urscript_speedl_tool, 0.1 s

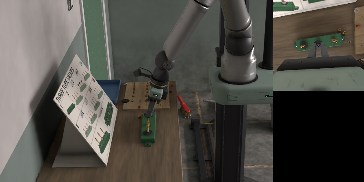R 2 816 1550, -30 95 4, 12 0 99, 15. Base. Camera 893, -2 42 91, 100 6 0

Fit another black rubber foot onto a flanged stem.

speedl(in_tool([0.015, 0.000, 0.015, 0.00, 0.00, 0.00]), a=5)
rq_move(231)
set_base([0.000, 0.000, 0.00])
